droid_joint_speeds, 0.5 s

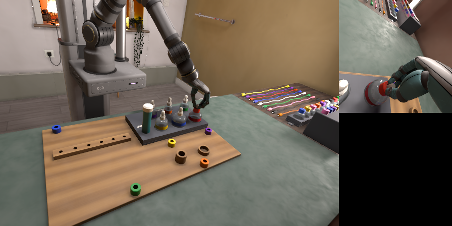R joints -24 29 -2 107 60 17 -77, 492 231 839, 0 0 -100, 71 70 0, 6, tips 12 28 104, 18 47 105, 4 47 104. Torso joints 496. Base. Camera 919 -292 1177, -64 57 -51, 60 79 13

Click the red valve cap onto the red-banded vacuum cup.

[-0.14, -0.02, -0.20, -0.16, -0.25, 0.19, 0.30, 0.67, 0.001, -0.023, 0.000, 0.000, 0.029, 0.001, 0.000, 0.027, 0.002, 0.000, 0.000, 0.000, 0.000]
